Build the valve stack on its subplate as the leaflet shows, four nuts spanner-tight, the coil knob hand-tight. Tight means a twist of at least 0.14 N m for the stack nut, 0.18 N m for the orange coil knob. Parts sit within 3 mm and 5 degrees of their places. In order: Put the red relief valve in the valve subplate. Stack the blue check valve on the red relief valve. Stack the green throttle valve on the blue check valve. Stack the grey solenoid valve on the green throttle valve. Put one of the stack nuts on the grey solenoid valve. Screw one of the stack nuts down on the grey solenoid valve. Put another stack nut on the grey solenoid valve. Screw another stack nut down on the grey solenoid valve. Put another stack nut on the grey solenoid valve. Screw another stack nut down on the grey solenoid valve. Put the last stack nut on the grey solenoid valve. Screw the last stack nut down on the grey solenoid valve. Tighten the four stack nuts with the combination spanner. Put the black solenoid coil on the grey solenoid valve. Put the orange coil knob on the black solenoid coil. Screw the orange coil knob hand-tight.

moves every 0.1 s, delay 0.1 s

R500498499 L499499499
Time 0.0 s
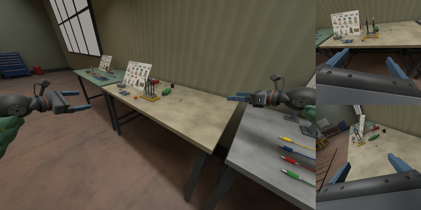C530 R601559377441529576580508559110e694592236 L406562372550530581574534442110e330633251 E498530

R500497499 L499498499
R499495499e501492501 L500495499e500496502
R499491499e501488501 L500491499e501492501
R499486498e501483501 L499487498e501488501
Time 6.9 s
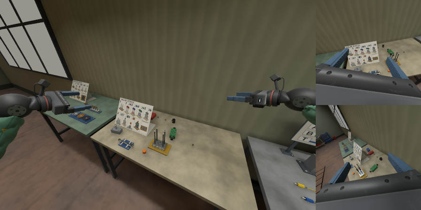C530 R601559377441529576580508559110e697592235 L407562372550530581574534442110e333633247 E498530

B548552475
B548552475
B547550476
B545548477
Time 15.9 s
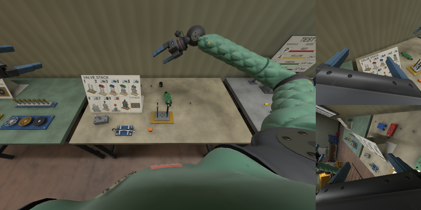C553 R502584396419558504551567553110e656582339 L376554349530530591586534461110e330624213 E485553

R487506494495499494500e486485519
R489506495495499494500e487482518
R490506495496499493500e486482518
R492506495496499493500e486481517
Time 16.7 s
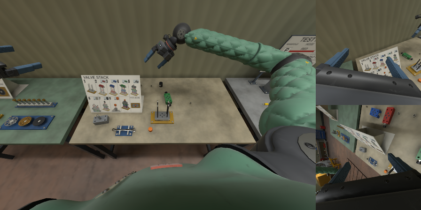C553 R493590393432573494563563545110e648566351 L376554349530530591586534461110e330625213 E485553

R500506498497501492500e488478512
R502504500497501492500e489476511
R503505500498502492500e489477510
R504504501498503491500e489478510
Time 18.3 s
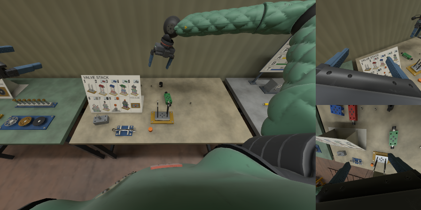C553 R505597399472596493593529524110e637522357 L376554348530530591586534461110e330625213 E485553

R516497506500505494500e493482500
R516497506500504494500e493482500
R517496506501504494500e492480499
R517495506501505494500e493482499
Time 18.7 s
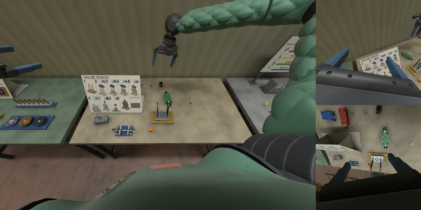C553 R510597401479598495596522519110e636516356 L376554349530530591586534461110e330625213 E485553

R517495505501505494500e493484499
R516495505500504495500e493485499
R516495505500504496500e493486499
R516494505501504496500e494487499
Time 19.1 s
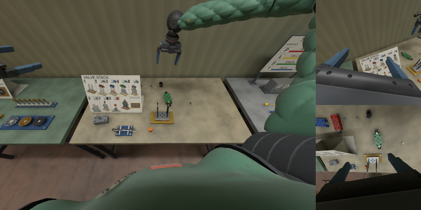C553 R517595404487599497598514512110e636508354 L376554349530530591586534461110e330625213 E485553

R515494505501504496500e494487499
R515495504501504496500e492489500
R514495504501504496500e492489500
R513495503501503496500e494491500
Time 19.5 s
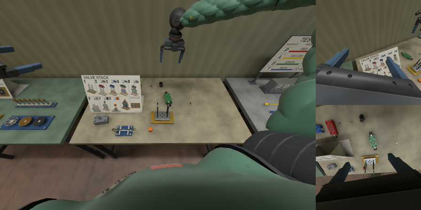C553 R523593406492600498599508506110e635502351 L376554349530530591586534461110e330625213 E485553

R512494503500503497500e494491500
R511495502500503498500e494493501
R510495502501503498500e494493501
R509496501501503498500e494494501
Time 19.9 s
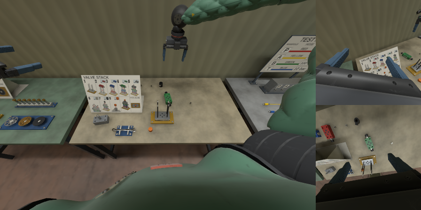C553 R527592408496600499600504502110e635498349 L376554349530530591586534461110e330625213 E485553

R508497501500502498500e494496502
R507497501500501498500e494497503
R506497501500501499500e494497503
R505497500
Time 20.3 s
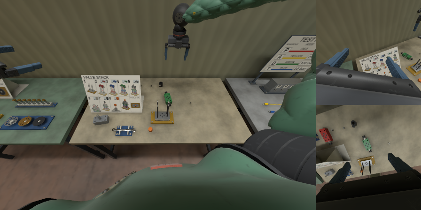C553 R531591409500600500600500498110e635495348 L376554349530530591586534461110e330625213 E485553

hold
hold
R502499499
hold
hold
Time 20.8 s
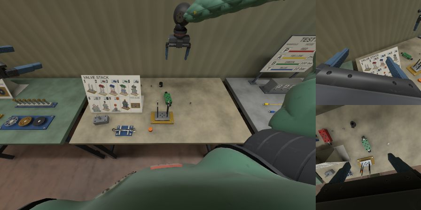C553 R531590409500600500600500498110e635494347 L376554349530530591586534461110e330625213 E485553

hold
hold
hold
R502498498
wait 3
R489509504500501499468e488515517
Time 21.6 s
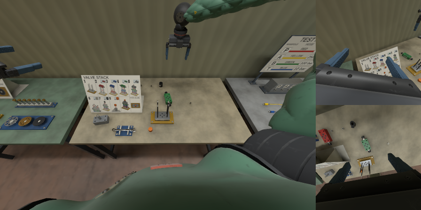C553 R532590409500600500600500498110e635495347 L376554349530530591586534461110e330625213 E485553

R476521508e480531530
R468531512500500500500e472534535
R465532514e465524532
R461534515e456518532
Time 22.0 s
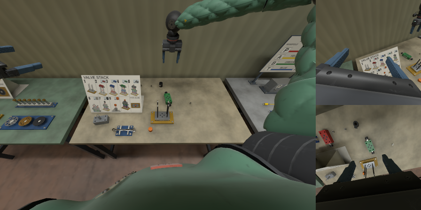C553 R521600413500600499600500497078e630503356 L376554349530530591586534461110e330625213 E485553

R458536514e450517532
R455539515e446519532
R455540516
R455541517
